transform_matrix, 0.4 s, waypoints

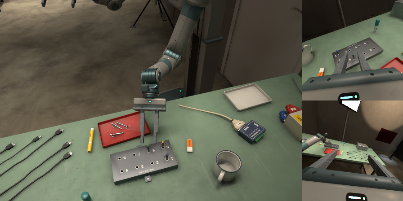R 696 -108 398, 25 94 -22, 96 -23 13, 128. L 504 623 83, 35 73 -59, 90 -44 -1, 38. Camera 637 1089 786, -22 -67 -71, -93 36 -5
right matrix: -0.075 0.965 0.253 0.696 0.249 -0.228 0.941 -0.108 0.966 0.133 -0.223 0.398; gripper: 0.128
left matrix: 0.261 0.899 0.352 0.504 0.524 -0.438 0.730 0.623 0.811 -0.006 -0.585 0.083; gripper: 0.038

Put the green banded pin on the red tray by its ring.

right matrix: -0.075 0.964 0.253 0.696 0.249 -0.228 0.941 -0.107 0.965 0.134 -0.223 0.398
left matrix: 0.259 0.897 0.357 0.510 0.520 -0.441 0.731 0.635 0.814 -0.004 -0.581 0.058
